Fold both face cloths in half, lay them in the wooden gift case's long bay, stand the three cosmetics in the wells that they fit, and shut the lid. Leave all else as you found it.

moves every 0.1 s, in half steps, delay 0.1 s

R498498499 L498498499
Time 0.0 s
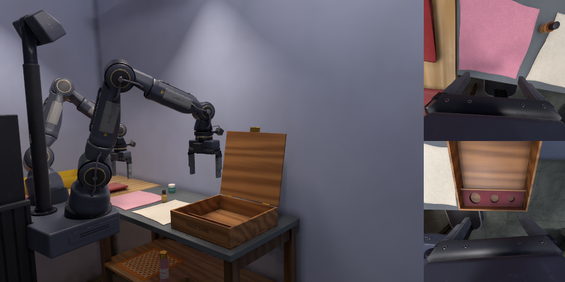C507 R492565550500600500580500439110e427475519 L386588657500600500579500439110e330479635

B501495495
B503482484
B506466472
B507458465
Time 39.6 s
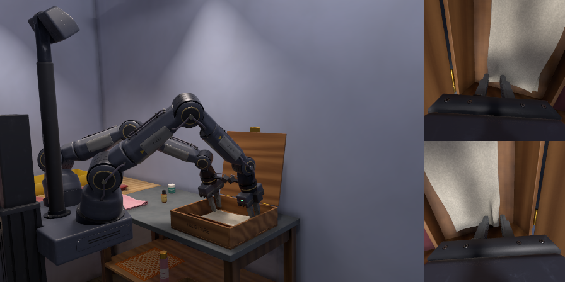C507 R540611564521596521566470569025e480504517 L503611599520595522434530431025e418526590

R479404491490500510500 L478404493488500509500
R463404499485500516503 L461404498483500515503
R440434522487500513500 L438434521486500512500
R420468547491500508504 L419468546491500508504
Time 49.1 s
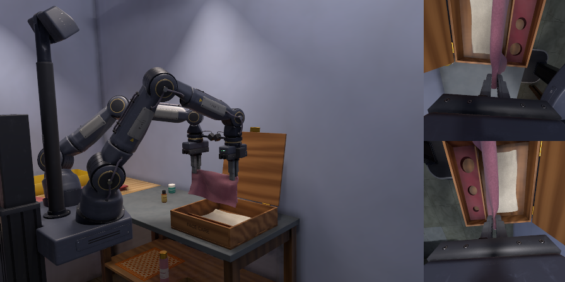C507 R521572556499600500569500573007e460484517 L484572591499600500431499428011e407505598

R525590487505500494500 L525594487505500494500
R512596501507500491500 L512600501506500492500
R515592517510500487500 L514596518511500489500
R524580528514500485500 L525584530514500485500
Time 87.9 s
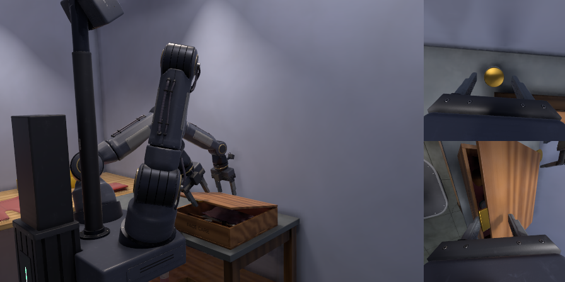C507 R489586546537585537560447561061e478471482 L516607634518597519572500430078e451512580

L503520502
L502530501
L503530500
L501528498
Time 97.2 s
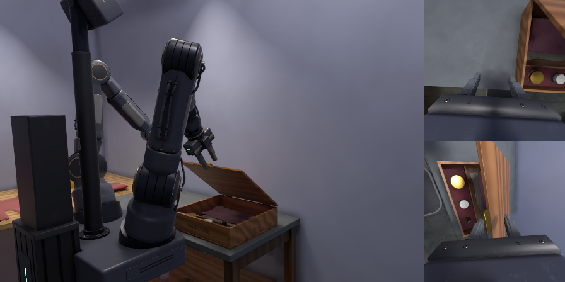C507 R497558555537585537560447560049e482471465 L447585599519597518571499430064e394470558

R462602461500500500508 L471496528
R472604471 L487498513
R478606476499500502505e474500599
R483602482
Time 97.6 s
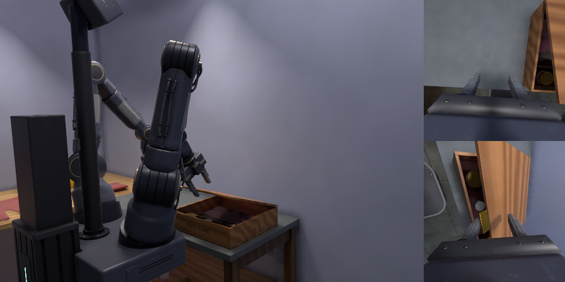C507 R489580548538585538559447560065e480470475 L442585604519597518571500430064e389470561

R488592486
R492566491
R495540496
R498522499
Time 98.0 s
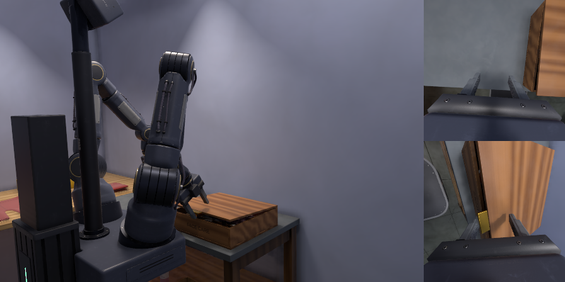C507 R487597546537585537560447561065e475473498 L442585604518597518571500430064e389470560

R498514499
R500510497
R501510498
R501510498
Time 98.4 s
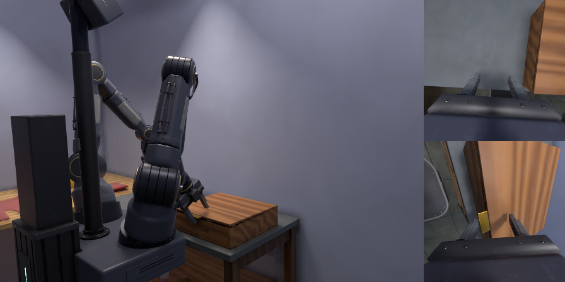C507 R487601546537585537560447561065e476476504 L442585604518597518571500430064e389470560

R498510499
R498508499
R501506498
hold
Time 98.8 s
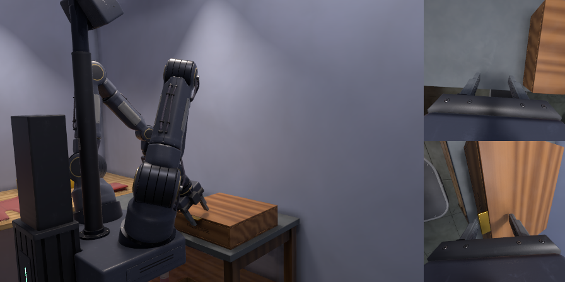C507 R487603546537585537560447561065e477478507 L442585604518597518571500430064e389470560

hold
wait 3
R500500497 L501498496
hold
hold
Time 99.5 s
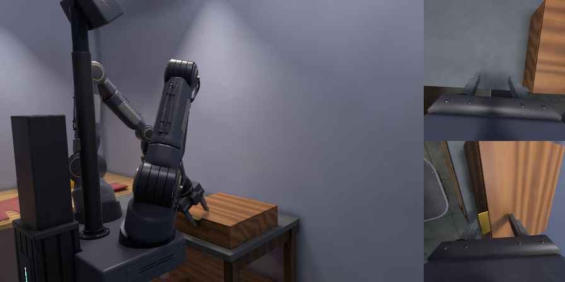C507 R487603546537585537560447561065e478478508 L442585604519597518571500430064e389470560

hold
R493492492
R489484489
R483464487503500500500
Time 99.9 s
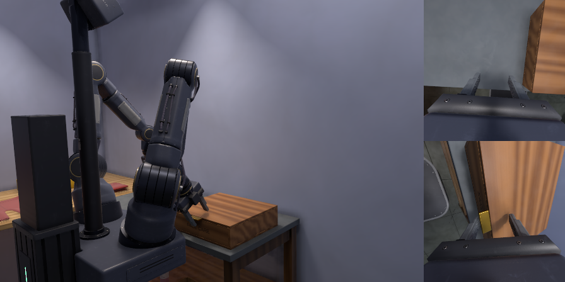C507 R487603545537585537560447561065e477478507 L442585604518597518571500430064e389470560

R481446488
R484428501
R488414519
R489416524
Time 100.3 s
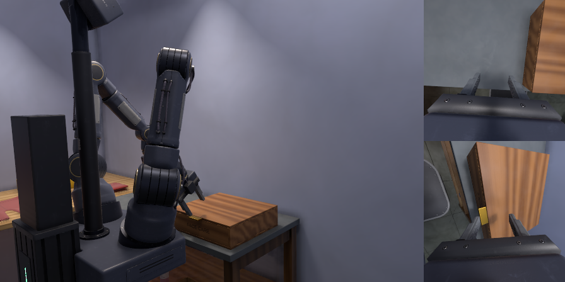C507 R483590544537584538560446560065e474472492 L442585604518597518571500430064e389470560

R490430520
R492450514
R495468506
R499486502
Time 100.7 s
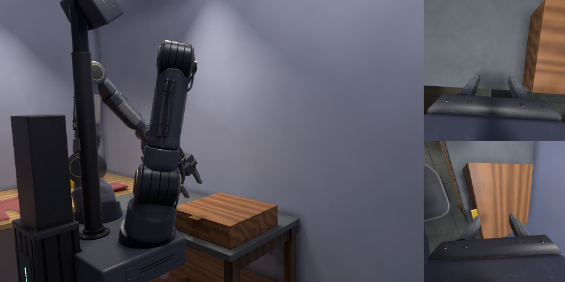C507 R482577548537585538560447560065e477470476 L442585604518597518571500430064e389470560

hold
hold
hold
hold
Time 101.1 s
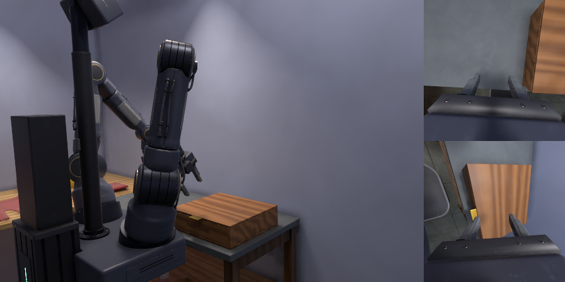C507 R482576549537585538560447560065e477470475 L442585604518597518571500430064e389470560

R498498499
hold
hold
hold
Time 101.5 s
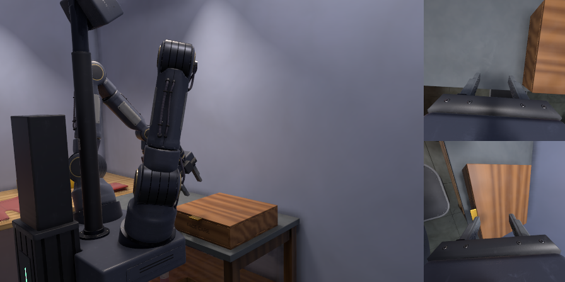C507 R481576549537585538560447560065e477470475 L442585604518597518571500430064e389470560

done
